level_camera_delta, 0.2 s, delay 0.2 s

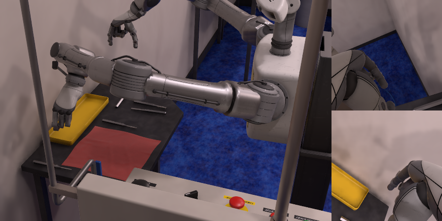R -166 783 1717, 1 100 0, -95 0 30, 59, tips 10 -1 134, 16 102 136, 6 47 80, -10 44 71. L -348 892 1302, -20 98 4, 17 0 99, 15, tips 16 -29 122, 18 -72 123, 7 -47 81, -10 -44 72. Base. Camera 1067, 0 54 84, 100 -1 0

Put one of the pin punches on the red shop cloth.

R487621511500507500477t504516491i500484491m500500500r500500500 L451567503500501501499t500500500i500500500m499500500r500500500 B500500500
